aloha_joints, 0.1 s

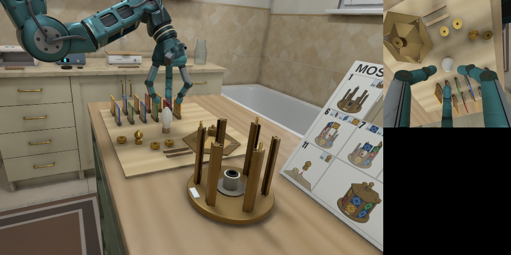R joints 7 12 103 -36 -95 -125, 457 -108 116, 0 0 -100, -31 95 0, 50, tips 0 -33 152, 28 16 152, -29 17 152. Torso joints 812. Base. Camera -6 -637 324, 68 63 -39, 70 -71 7
[0.116, 0.214, 1.800, -0.623, -1.658, -2.177, 0.34, 0.000, -0.033, 0.152, 0.028, 0.016, 0.152, -0.029, 0.017, 0.152, 0.812, 0.000, 0.000, 0.000]

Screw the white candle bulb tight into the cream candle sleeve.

[0.124, 0.189, 1.769, -0.618, -1.608, -2.151, 0.34, 0.000, -0.032, 0.152, 0.029, 0.017, 0.152, -0.029, 0.017, 0.152, 0.812, 0.000, 0.000, 0.000]
